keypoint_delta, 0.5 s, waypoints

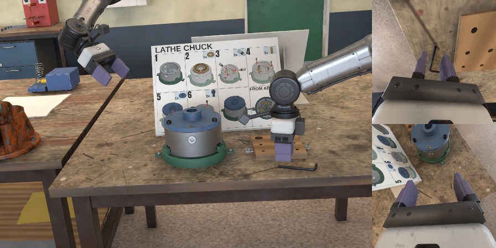R -227 276 1203, 67 67 -32, -43 0 -91, 80. L 218 456 983, 0 100 0, 35 0 93, 30. Base. Camera 499, -2 34 94, 100 7 0

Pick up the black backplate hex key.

R500500500 L501517500499501499499501499 B500500500
